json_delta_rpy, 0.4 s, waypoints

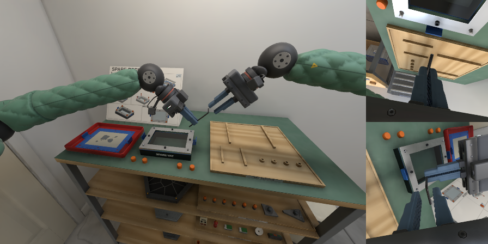R 549 -174 188, 20 68 -71, 20 68 71, 20. L 562 -107 133, -20 -68 -71, 96 -28 0, 3. Base. Camera 150 -14 379, 85 -11 -51, -13 -99 0

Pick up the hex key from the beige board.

{"right": {"position": {"x": 9.9, "y": 30.1, "z": -30.4}, "rotation": {"roll": 0.8, "pitch": -0.4, "yaw": 0.0}}, "left": {"position": {"x": 0.0, "y": -0.1, "z": -0.1}, "grip": 0.00}}
